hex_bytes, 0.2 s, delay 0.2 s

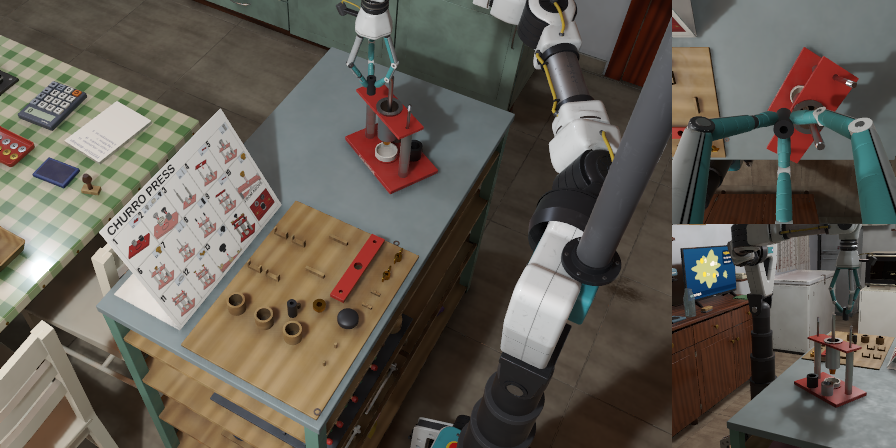R 79 1168 1353, 0 100 -1, 87 1 50, 17, tips 0 -14 200, 12 7 200, -14 8 199. Base. Camera 1461, 0 78 62, 100 0 0

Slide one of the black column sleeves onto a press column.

8D28BC841800800800FD280080D7FC8008008007FE7F4804800800800
